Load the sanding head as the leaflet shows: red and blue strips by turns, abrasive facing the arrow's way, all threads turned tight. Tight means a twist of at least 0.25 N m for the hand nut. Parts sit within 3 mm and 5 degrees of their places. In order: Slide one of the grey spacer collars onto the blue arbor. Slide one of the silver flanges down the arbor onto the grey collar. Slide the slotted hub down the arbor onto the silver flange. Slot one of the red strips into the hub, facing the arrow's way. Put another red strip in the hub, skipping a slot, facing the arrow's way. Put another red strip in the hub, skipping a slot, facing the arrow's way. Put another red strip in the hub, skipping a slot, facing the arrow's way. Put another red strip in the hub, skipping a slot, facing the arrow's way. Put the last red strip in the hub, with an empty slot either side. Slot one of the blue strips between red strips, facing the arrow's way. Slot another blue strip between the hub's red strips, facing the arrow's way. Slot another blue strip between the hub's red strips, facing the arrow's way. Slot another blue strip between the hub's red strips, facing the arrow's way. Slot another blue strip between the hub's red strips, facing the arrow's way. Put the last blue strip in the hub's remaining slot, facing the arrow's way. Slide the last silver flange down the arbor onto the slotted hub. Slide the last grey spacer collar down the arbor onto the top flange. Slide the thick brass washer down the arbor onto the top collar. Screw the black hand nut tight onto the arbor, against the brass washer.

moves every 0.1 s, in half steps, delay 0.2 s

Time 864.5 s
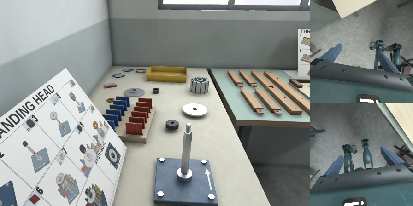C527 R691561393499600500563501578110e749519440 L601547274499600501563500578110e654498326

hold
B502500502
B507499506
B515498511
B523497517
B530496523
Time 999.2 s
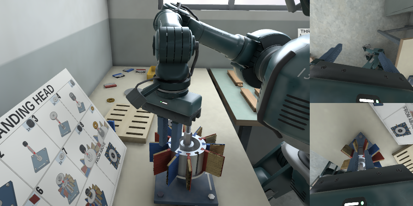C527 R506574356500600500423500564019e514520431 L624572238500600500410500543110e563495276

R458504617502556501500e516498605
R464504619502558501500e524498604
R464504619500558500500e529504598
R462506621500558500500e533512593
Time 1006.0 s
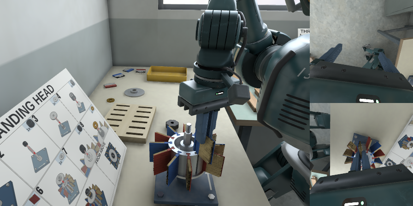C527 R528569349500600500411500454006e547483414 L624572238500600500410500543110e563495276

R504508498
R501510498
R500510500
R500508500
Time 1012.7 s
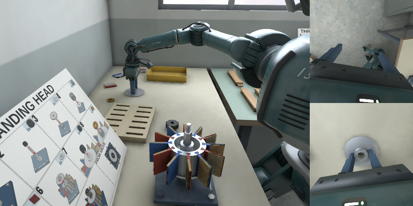C527 R475611502500600500487500401040e549542500 L624572238500600499410500543110e563495276

R500496500
R502482494
R504464485
R514442463500496500500
R526426439500494500500
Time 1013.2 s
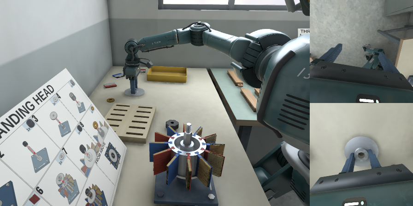C527 R476609502500600500487500401039e549542500 L624572238500600499410500543110e563495276

R534414422500494500500
R537406415498492499500
R537402412498492499500
R538404410498492499500
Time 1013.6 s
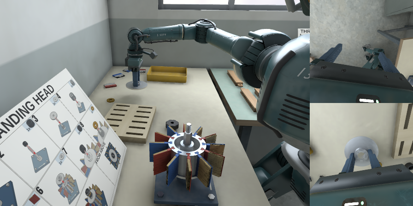C527 R481594490500600501490500400039e555539502 L624572238500600499410500543110e563495276

R542408406498492499500
R544416400498490499500e486464486
R547434389500490500500e479460481
R552454380501490498500e476460478
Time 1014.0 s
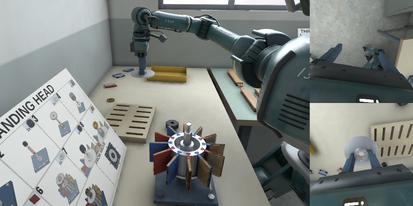C527 R491571468499600500498500400039e555533501 L624572238500600499410500543110e563495276

R555478377500488497500e470462473
R555492373497488498500e465460467
R555498373498488499500e460456458
R555498373498488499500e454452448
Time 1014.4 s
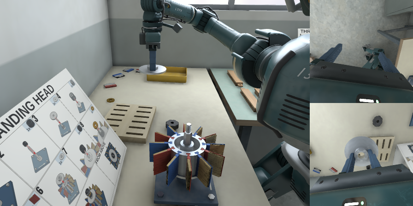C527 R502563442499600501506501400039e548524496 L624572238500600499410500543110e563495276

R557500371498488499500e450448434
R555500370498490499500e449446423
R555500370498490499500e449446410
R557500371498488499500e453448399
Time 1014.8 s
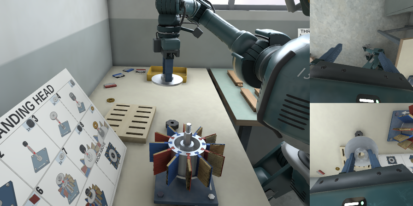C527 R513562418499600501514501401039e541516486 L624572238500600499410500543110e563495276

R557502371498488499500e458452389
R555502373498488499500e467458381
R551500382498490499500e477466387
R544500400497492500500e486476402
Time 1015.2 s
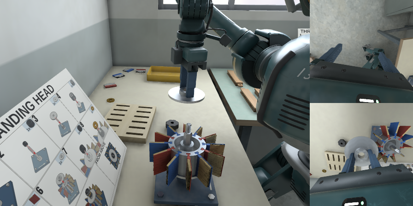C527 R525563390499600501523501403039e531505464 L624572238500600499410500543110e563495276

R533500427496494499500e492486427
R520500452497496498500
R509500476
hold
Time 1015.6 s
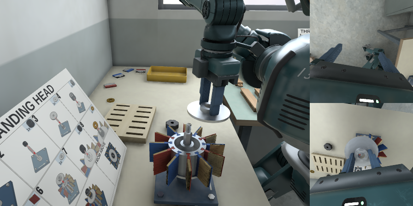C527 R534563369499600501529501404039e527499443 L624572238500600499410500543110e563495276

hold
hold
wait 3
R485500496
R468502489
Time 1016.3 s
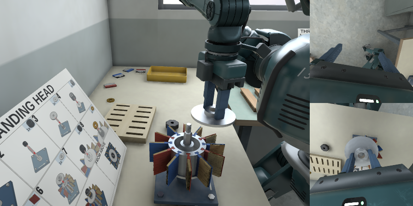C527 R535563366500600500530500404039e527499440 L624572238500600500410500543110e563495276

R453504485
R446504485
R454506487
R465508490
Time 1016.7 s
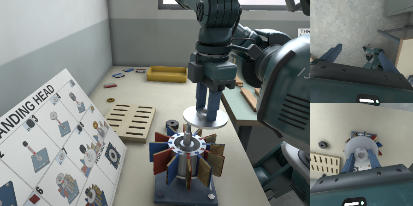C527 R528563364501600500529500404039e524502438 L624572238500600499410500543110e563495276

R481516495
R494522498
R500528500
R500530500
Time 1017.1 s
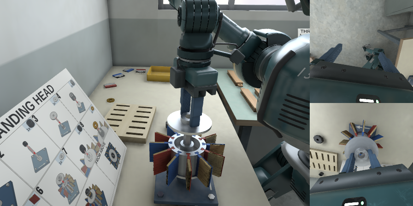C527 R521565362501600500529500404039e523503436 L624572238500600499410500543110e563495276

R500524500
R502516501
R502514501
R500516500
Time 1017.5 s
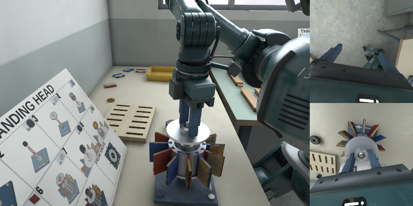C527 R521572362500600500529500404039e521506436 L624572238500600500410500543110e563495276

R500524500
R500530500
R500526500
R500516500
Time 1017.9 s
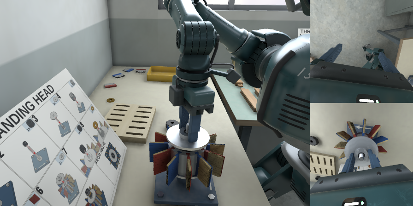C527 R521576362500600500529500404039e520507436 L624572238500600499410500543110e563495276

hold
hold
R500502500500500500500
hold
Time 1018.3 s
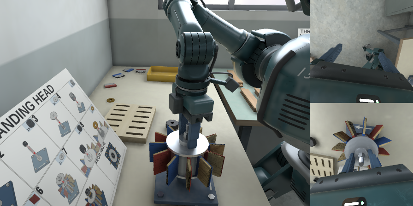C527 R521579362500600500529500404039e519509435 L624572238500600499410500543110e563495276

hold
R500500500
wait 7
R500500500500500500513
hold
hold
hold
R500496500
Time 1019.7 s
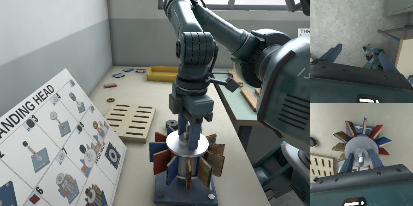C527 R521579362500600500530500404052e519509435 L624572238500600499410500543110e563495276

R500484500
R500464500
R500438500
R491422508499498502497
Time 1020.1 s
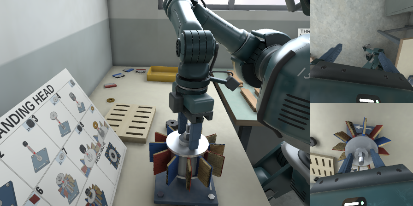C527 R521578362500600500530500404052e520508435 L624572238500600499410500543110e563495276

R463434537498498506500
R435460566497496510500
R417486582496494515500
R409502589495494516500
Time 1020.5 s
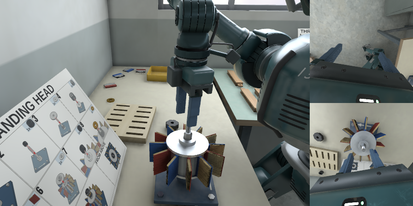C527 R518564365498600499530500405049e523504440 L624572238500600500410500543110e563495276

R409516591496494515500
R412528588496496515500e514534578
R413536587495496516500e517536572
R414540585495494516500e516542567
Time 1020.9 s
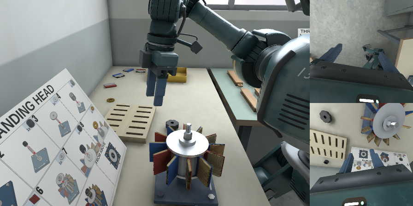C527 R499563384487599495535500406049e525509459 L624572238500600500410500543110e563495276

R414544585496494515500
R414544585494496513500
R414544585493496515500
R415546584493494515500
